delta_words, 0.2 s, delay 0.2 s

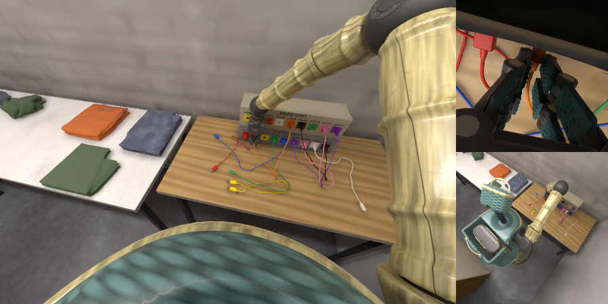R 144 639 640, 3 100 8, 97 -1 -25, 13. Base. Camera 703, 0 75 66, 100 0 0

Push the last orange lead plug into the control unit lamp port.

R right 1 down 2 away 3 tipaway 0 close 13 B500500500
